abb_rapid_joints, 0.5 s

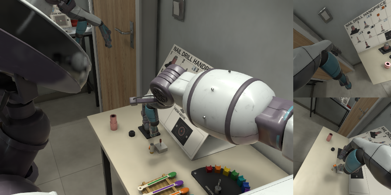R joints 138 23 -96 121 76 -52 37, 553 187 103, 1 -1 -100, 37 93 0, 19, tips 22 38 153, 34 78 154, 9 78 155. L joints 34 73 47 117 82 -102 15, 525 579 278, 0 0 -100, -100 0 0, 119, tips 21 13 152, 30 -130 154, 6 -130 154. Torso joints 280. Camera 155 -376 628, 48 72 -51, 84 -55 1
T_ROB_R: MoveAbsJ [137.5,23.2,-96.2,121.0,76.4,-52.2,36.6], vmax, fine, tool0;
T_ROB_R: g_MoveTo 19.4;
T_ROB_R: Set_thumb [21.6,37.9,153.3];
T_ROB_R: Set_index [33.9,77.5,154.3];
T_ROB_R: Set_middle [9.2,77.7,154.6];
T_ROB_L: MoveAbsJ [34.2,73.3,47.1,117.3,81.5,-101.8,15.0], vmax, fine, tool0;
T_ROB_L: g_MoveTo 119.0;
T_ROB_L: Set_thumb [21.4,13.5,151.9];
T_ROB_L: Set_index [29.9,-129.6,153.6];
T_ROB_L: Set_middle [5.8,-130.1,154.5];
Set_torso [279.8];

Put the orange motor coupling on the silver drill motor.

T_ROB_R: MoveAbsJ [132.3,25.0,-95.7,117.3,91.9,-48.1,2.1], vmax, fine, tool0;
T_ROB_R: Set_thumb [21.6,38.4,152.6];
T_ROB_R: Set_index [33.9,77.6,154.3];
T_ROB_R: Set_middle [9.2,77.5,154.8];
T_ROB_L: MoveAbsJ [34.1,73.2,47.1,117.4,81.4,-101.9,15.0], vmax, fine, tool0;
Set_torso [280.9];
